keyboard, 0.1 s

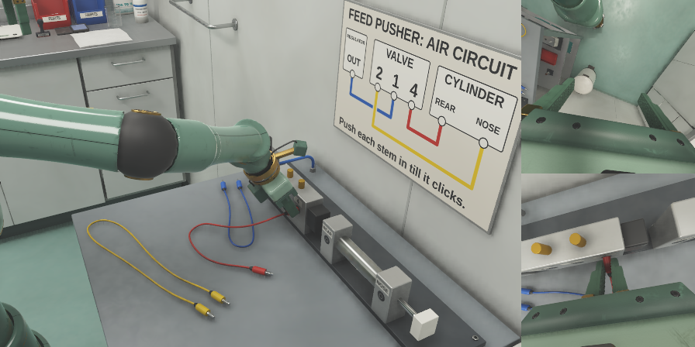R 62 609 857, 44 87 23, 45 1 -89, 12. L -599 315 1230, 0 100 0, -62 0 79, 110. Base. Camera 680, 0 52 85, 100 0 0

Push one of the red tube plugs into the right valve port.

R> a1 x12
